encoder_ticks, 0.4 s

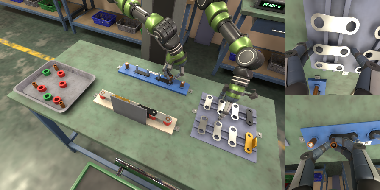R joints -50 -7 93 21 -51 146, 315 102 899, 0 0 -100, -25 -97 0, 7, tips 0 -12 145, 12 14 147, -12 10 146. L joints 26 -8 88 30 -52 128, 428 344 861, -2 0 -100, 97 -23 -2, 98, tips 0 58 145, 12 -57 146, -12 -57 147. Torso joints 816. Base. Camera 884 43 1439, -62 -9 -78, -18 98 2
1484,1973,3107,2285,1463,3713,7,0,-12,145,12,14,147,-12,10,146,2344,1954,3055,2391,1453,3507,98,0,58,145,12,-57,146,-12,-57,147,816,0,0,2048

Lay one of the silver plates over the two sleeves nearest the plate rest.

1484,1977,3075,2294,1490,3699,0,0,-4,142,12,5,143,-12,5,144,2344,1955,3054,2391,1453,3507,98,0,58,146,12,-57,146,-12,-57,147,816,0,0,2048
